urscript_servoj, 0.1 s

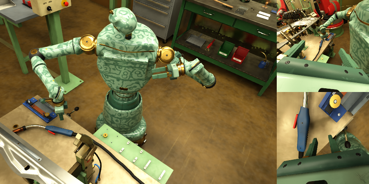R joints 67 74 -73 119 -137 94 87, 423 -355 747, 1 -1 -100, -94 -35 0, 35. L joints 48 66 3 135 -67 74 -68, 363 166 1129, 10 -95 -29, -91 3 -41, 110. Torso joints 206. Base. Camera 1219 66 1824, -71 3 -70, -7 99 11
servoj([1.1769, 1.2884, -1.2753, 2.0776, -2.3910, 1.6434, 1.5197]) # right
rq_move(173) # right
servoj([0.8458, 1.1580, 0.0459, 2.3587, -1.1776, 1.2938, -1.1951]) # left
rq_move(0) # left
set_torso([0.206])
set_base([0.000, 0.000, 0.0000])

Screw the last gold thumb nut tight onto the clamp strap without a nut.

servoj([1.2914, 1.1515, -1.3911, 2.0990, -2.4409, 1.6961, 1.1957]) # right
servoj([0.8468, 1.1584, 0.0473, 2.3585, -1.1763, 1.2942, -1.1945]) # left
set_base([0.000, 0.000, 0.0003])
